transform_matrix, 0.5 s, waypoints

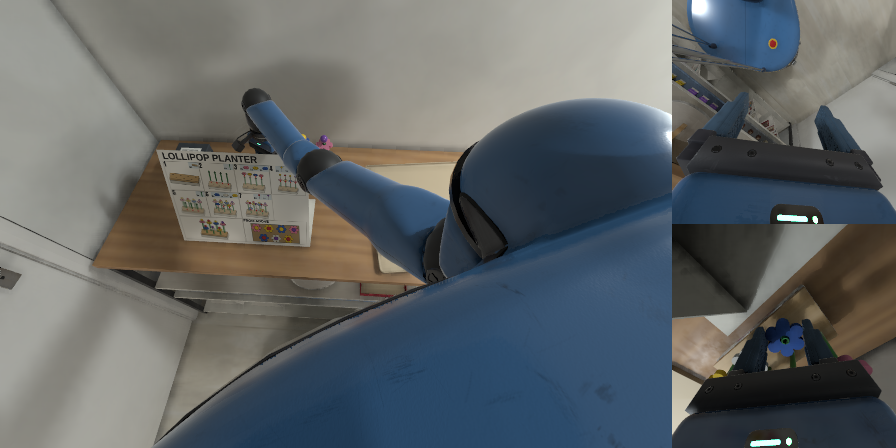R 711 -209 124, -3 8 -100, 93 37 0, 49. L 137 215 44, 0 0 -100, 0 100 0, 94. Base. Camera 84 -38 794, 41 -29 -87, -58 -82 0
right matrix: -0.369 0.929 -0.029 0.711 0.925 0.370 0.084 -0.209 0.088 0.004 -0.996 0.124; gripper: 0.049
left matrix: -1.000 0.001 -0.001 0.137 0.001 1.000 -0.001 0.215 0.001 -0.001 -1.000 0.044; gripper: 0.094
base: 0.000 0.000 0.000

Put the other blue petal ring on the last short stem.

right matrix: -0.369 0.929 -0.030 0.711 0.925 0.370 0.083 -0.209 0.088 0.003 -0.996 0.122; gripper: 0.064
left matrix: -1.000 0.001 -0.001 0.138 0.001 1.000 -0.001 0.215 0.001 -0.001 -1.000 0.044
base: 0.000 0.000 -0.001
